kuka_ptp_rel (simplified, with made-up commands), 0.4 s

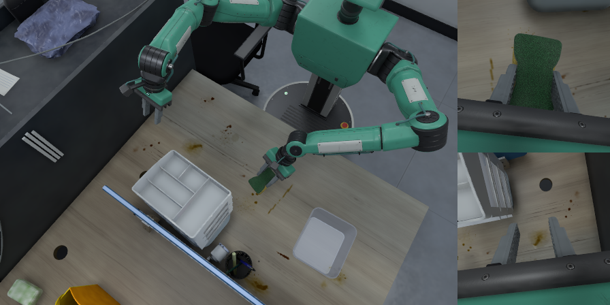R joints 121 28 -103 49 -80 89 23, 797 -321 406, 37 -3 -93, -7 -100 0, 40. L joints 120 24 -124 100 -95 44 60, 688 61 157, 52 -21 -83, -34 -94 3, 45. Torso joints 480. Camera 1065 191 1311, -31 -24 -92, -57 82 -2

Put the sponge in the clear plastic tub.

R: PTP_REL {A1 -0.05, A2 0.07, A3 -0.01, A4 0.10, A5 -0.01, A6 -0.07, A7 0.04}
L: PTP_REL {A1 0.83, A2 8.92, A3 -0.84, A4 1.70, A5 -3.61, A6 6.15, A7 4.28}
L: GRIP(42.8)
